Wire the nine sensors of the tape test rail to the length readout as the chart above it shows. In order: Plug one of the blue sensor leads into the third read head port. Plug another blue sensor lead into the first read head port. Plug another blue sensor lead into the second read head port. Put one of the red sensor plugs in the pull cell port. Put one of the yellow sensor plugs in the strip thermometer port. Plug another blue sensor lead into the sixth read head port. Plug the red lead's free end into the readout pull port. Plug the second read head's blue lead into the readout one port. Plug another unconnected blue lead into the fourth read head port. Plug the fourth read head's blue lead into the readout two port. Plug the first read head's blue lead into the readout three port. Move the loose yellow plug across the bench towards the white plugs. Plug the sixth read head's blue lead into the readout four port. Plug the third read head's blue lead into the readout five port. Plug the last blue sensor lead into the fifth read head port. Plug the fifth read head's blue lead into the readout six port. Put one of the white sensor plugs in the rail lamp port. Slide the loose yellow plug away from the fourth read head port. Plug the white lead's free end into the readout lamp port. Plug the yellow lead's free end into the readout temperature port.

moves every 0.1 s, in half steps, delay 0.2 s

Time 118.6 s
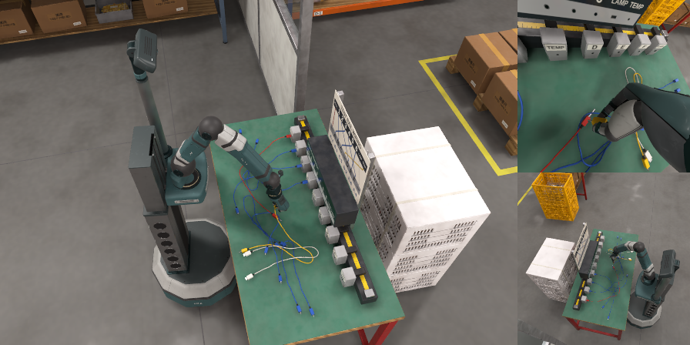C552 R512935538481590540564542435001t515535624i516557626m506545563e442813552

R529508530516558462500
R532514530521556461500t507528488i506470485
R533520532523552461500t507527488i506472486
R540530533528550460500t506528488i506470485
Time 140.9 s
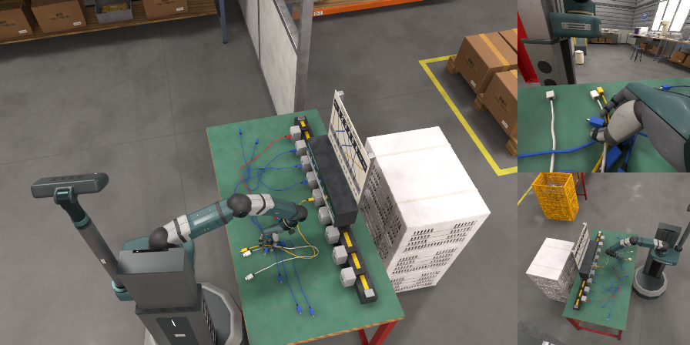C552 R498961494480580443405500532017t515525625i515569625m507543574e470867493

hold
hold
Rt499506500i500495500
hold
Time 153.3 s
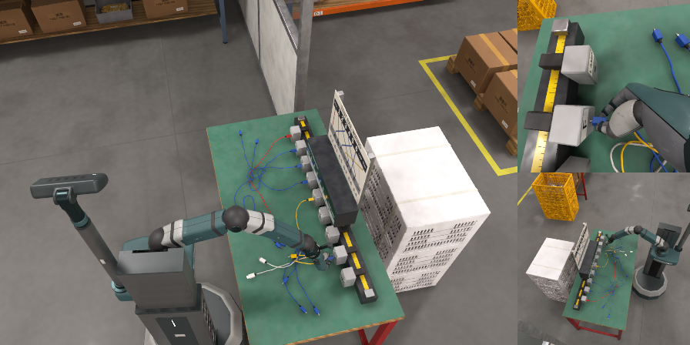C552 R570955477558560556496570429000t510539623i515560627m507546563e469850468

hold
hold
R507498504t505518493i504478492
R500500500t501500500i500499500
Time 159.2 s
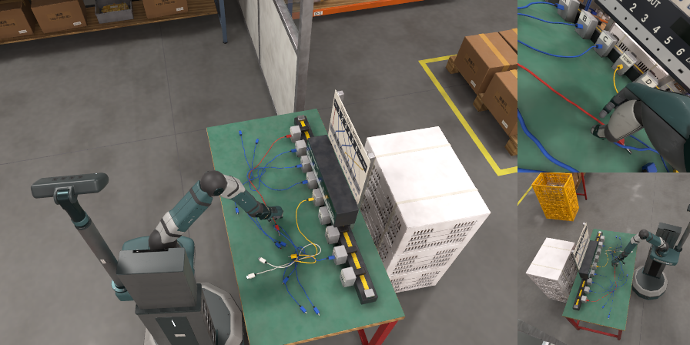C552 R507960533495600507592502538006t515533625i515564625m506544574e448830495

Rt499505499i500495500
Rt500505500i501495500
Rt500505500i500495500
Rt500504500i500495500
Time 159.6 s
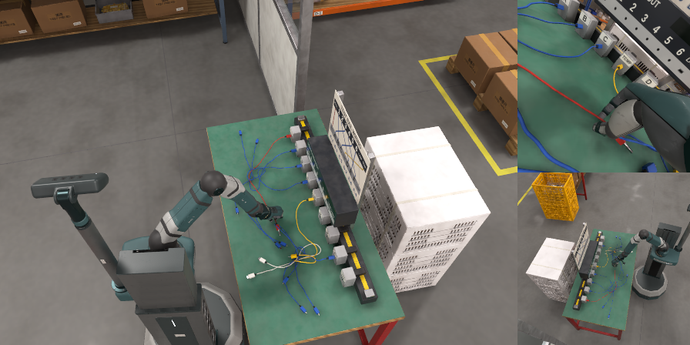C552 R507960533495600507592502538000t515539625i516558626m506544574e448830495

Rt500506500i500495500
Rt500506500i501494500
Rt500506499i501493498
Rt500507499i501492498
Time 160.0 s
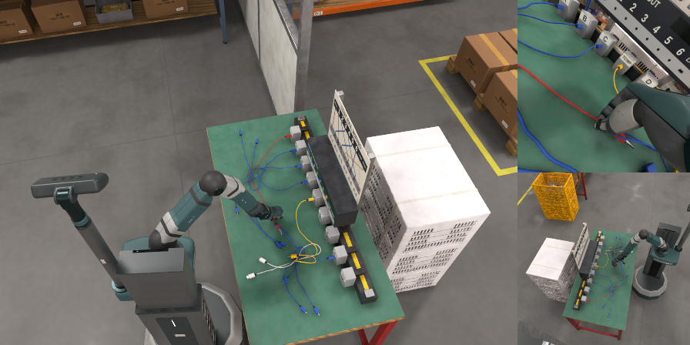C552 R507960533495600507592502538000t515541626i516555627m506544574e448830495

Rt500509497i501492497
Rt501514496i502489497m500500497
Rt501515495i503486495
Rm500500497
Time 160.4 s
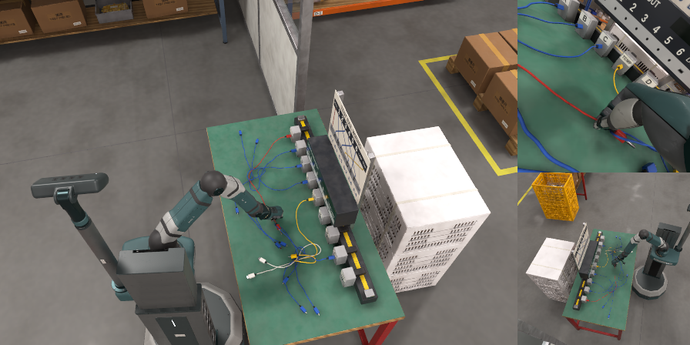C552 R507960533495600507592502538000t515542626i516553626m506544573e448830495

Rm500500497
Rm500500497
Rm500500497
Ri500487495m500500497
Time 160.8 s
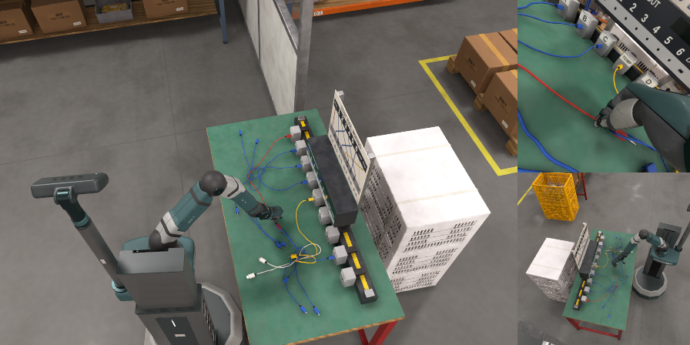C552 R507960533495600507592502538000t516543626i518553626m506544569e448830495

Rm500500497
Rm500500497
Rm500500497
hold
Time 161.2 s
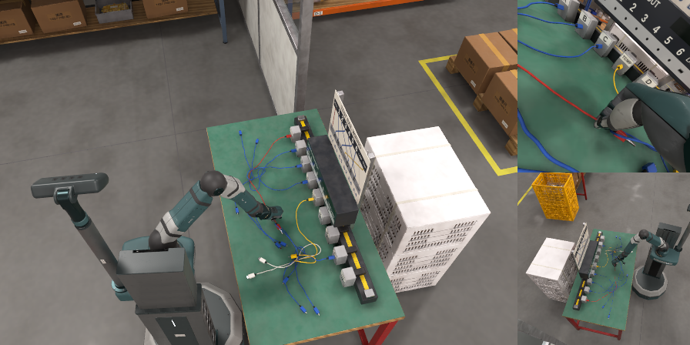C552 R507960533495600507592502538000t515543625i516553626m506544566e448830495

Rm500501498
R500492497
R502482493
R502468487500502500500
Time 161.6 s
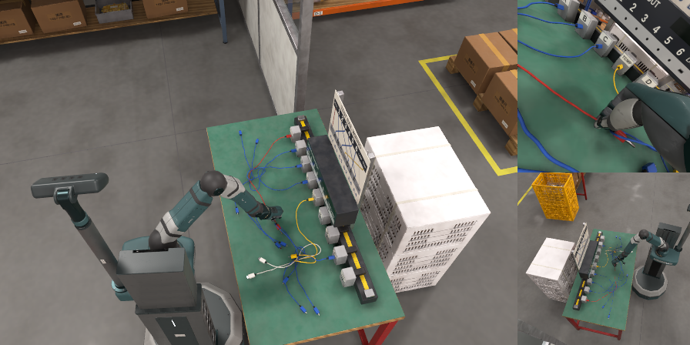C552 R507960533495600507592502538000t515543625i516553626m506545563e448830495

R502460484500504500500
R502454484
R502452487500502500500
R502452490
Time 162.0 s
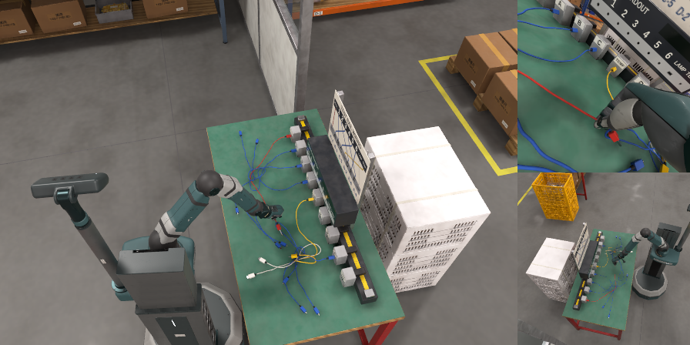C552 R507951530495600507593502536000t515543625i516553626m506545563e443824491

R502452493499502501500
R503458494
R502464496
R500474497
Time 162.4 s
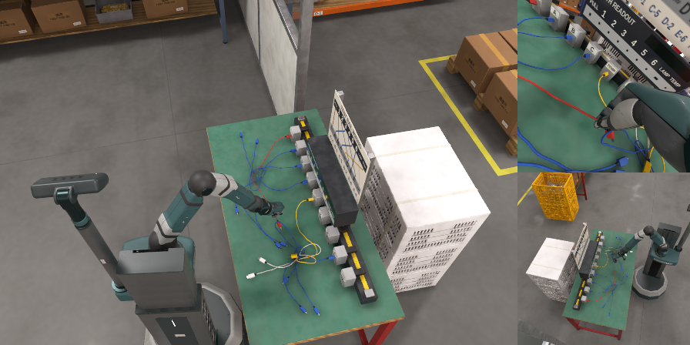C552 R508942529495600507594502535000t515543625i516553626m506545563e438819488

R500484497
R501490499
hold
R500498500
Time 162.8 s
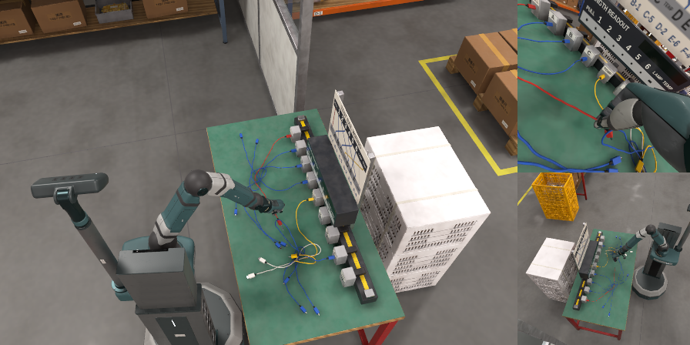C552 R508938528495600507594502535000t515543625i516553626m506545563e435817486

hold
hold
hold
hold
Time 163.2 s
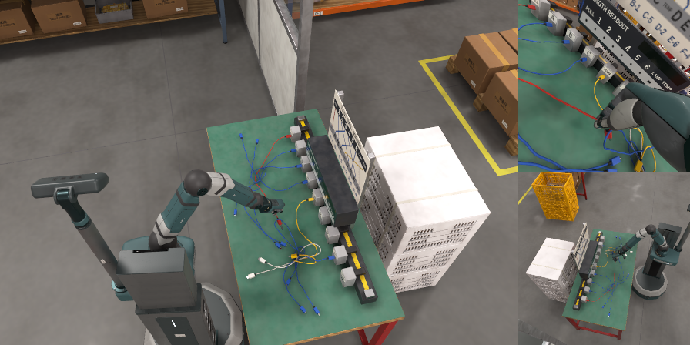C552 R508938528495600507594503535000t515543625i516553626m506545563e435817486

hold
R500500506497494497500
R500502511494486494500
R500502517489478491500
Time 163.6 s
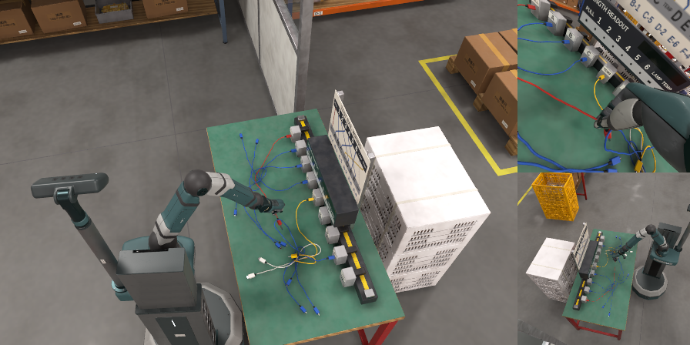C552 R508938529495600506593502537000t515543625i516553626m506545563e435817486

R500502523487472490500
R499502525486470488500
R499504525485468487500
R498504524485468487500
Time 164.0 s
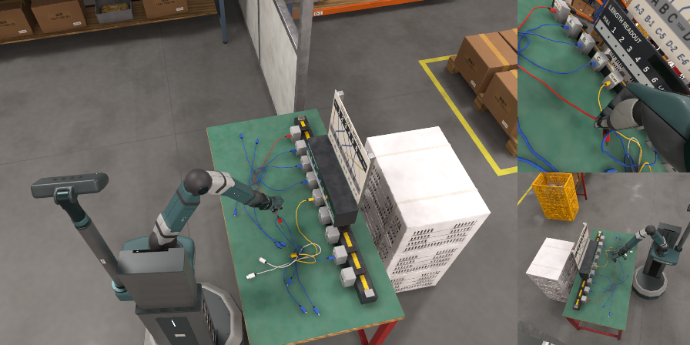C552 R508939532503600497585499553000t515543625i516553626m506545563e436818488

R497504525486470488500
R497504525486470488500
R497504525485468487500
R498504524485468487500
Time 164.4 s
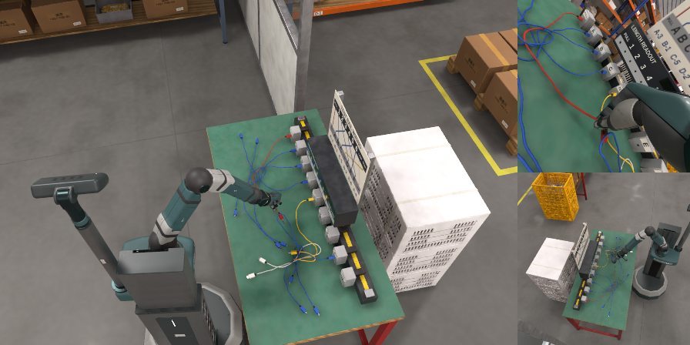C552 R508940538515598487568499573000t515543625i516553626m506545563e436819491

R498504524485470487500
R498504524486470486500
R498506524486470486500
R497506523485470487500
